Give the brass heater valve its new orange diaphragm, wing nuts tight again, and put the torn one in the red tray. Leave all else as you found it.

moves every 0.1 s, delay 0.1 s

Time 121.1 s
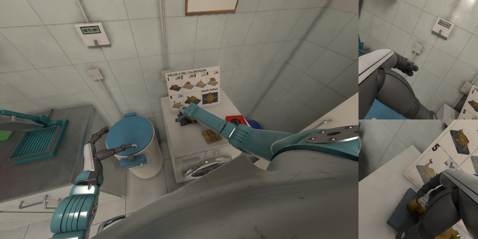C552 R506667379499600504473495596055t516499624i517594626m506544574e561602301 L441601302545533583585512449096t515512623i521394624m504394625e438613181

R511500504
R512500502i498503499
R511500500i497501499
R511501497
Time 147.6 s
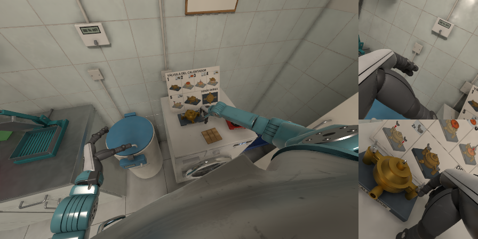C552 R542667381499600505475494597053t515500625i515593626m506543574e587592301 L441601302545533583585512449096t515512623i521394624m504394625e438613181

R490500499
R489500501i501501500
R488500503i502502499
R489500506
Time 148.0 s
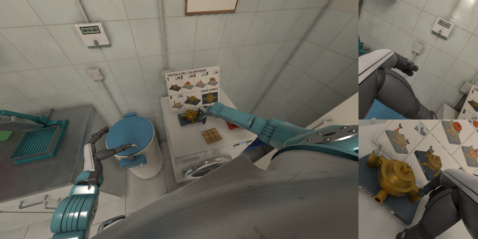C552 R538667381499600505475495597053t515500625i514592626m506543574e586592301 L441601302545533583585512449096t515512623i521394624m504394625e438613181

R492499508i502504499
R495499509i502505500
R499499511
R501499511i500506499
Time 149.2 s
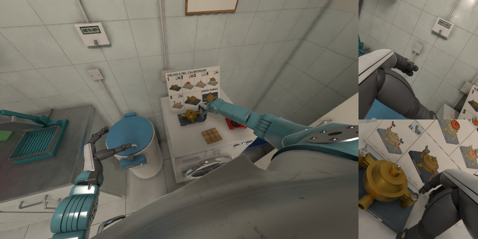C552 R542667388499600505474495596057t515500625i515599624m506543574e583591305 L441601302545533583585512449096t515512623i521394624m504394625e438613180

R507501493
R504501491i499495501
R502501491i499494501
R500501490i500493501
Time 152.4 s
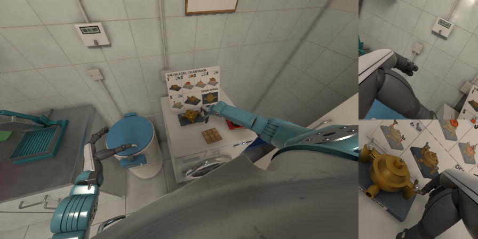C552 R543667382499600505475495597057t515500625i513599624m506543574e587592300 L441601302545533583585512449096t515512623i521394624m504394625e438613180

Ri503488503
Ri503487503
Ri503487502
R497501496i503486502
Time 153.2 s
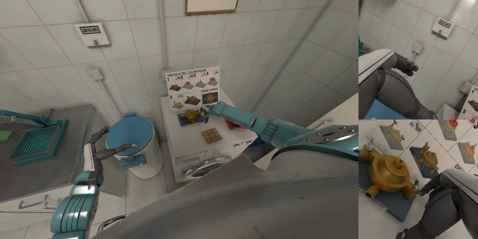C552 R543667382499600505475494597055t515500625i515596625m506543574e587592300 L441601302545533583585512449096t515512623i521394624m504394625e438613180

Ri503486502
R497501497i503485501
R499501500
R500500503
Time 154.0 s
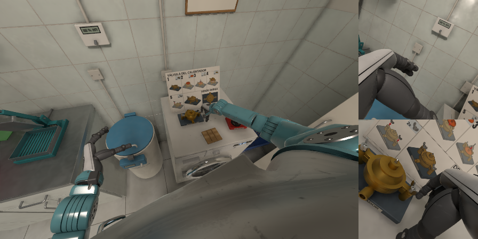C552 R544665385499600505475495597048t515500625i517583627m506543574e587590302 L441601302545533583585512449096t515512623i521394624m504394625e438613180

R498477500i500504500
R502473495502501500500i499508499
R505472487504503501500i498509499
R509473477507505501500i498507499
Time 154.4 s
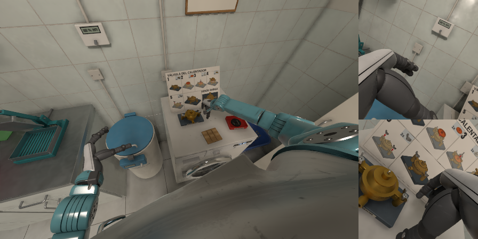C552 R544656384499600507476493597051t515500625i517588626m506543574e592587302 L441601302545533583585512449096t515512623i521394624m504394625e438613180

R512477468510507501500
R513480463511508501500i500502500
R513482462512509501500
R512484466511508501500
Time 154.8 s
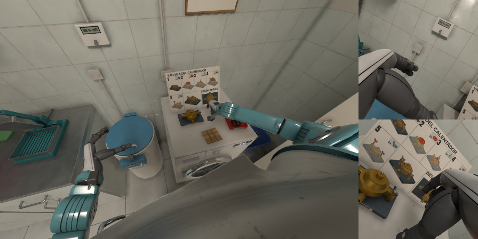C552 R549645371499598522486478597054t515500625i515594625m506543574e605584291 L441601302545533583585512449096t515512623i521394624m504394625e438613181

R510488473508506501500
R507492483505504500500
R503497493
R501500499501501500500
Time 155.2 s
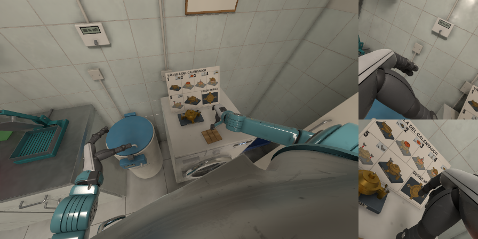C552 R553640361500595532494468594054t515500625i515594626m506543574e611582281 L441601302545533583585512449096t515512623i521394624m504394625e438613181

R500501500
hold
hold
hold
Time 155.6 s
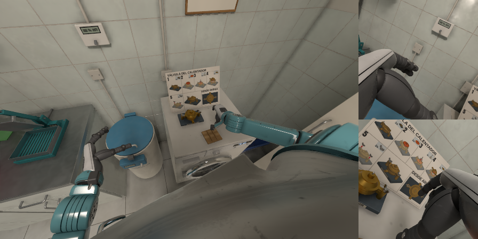C552 R553641361500594533495467594054t515500625i515594626m506543574e611583280 L441601302545533583585512449096t515512623i521394624m504394625e438613181

hold
hold
hold
hold
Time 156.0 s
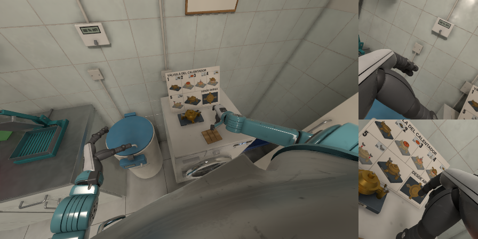C552 R553641361500594533494467594054t515500625i515594626m506543574e611583280 L441601302545533583585512449096t515512623i521394624m504394625e438613181

hold
hold
hold
hold
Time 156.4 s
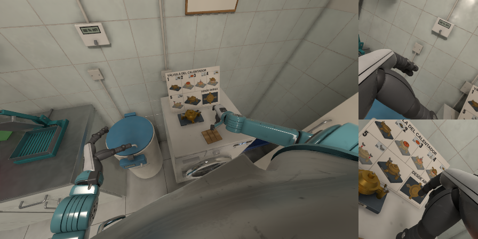C552 R553641361500594533494467594054t515500625i515594626m506543574e611583280 L441601302545533583585512449096t515512623i521394624m504394625e438613181

done
